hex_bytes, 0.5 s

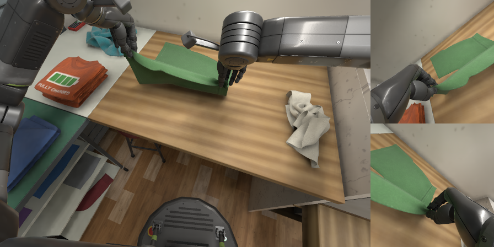R 112 367 376, 0 100 -1, 31 1 95, 0, tips 16 39 125, 22 54 127, 5 54 127, -12 47 122, -28 49 109. L -165 295 425, 0 100 0, -31 0 -95, 0, tips 14 -41 124, 22 -53 126, 1 -51 125, -12 -47 122, -28 -49 109. Base. Head 5 50. Camera 1255, -1 86 51, 100 1 0

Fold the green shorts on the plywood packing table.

80285D7D8800800800FFF80080080080080080080080080080080080080080080080174A7B2800800800FFF800800800800800800800800800800800800800800800800800800800800
